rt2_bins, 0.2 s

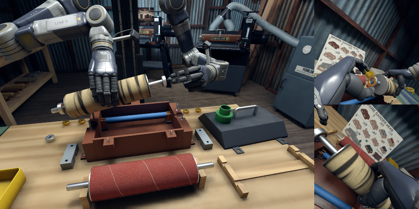R 450 -68 171, 1 -3 -100, 100 6 1, 65, tips 15 8 124, 21 87 126, 4 88 125, -12 88 122, -28 86 109. L 450 126 216, 1 -98 -20, -93 7 -37, 46, tips 15 -17 124, 24 -78 125, 6 -78 125, -10 -41 66, -21 -39 60. Base. Camera 931 -14 397, -86 16 -48, 18 98 0

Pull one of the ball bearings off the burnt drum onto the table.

0 128 128 128 128 128 128 121 127 128 128 129 128 128 128 128 128 128 129 128 128 128 128 129 116 125 128 128 127 158 128 125 128 128 129 129 128 130 129 128 128 128 128 127 128 128 128 128
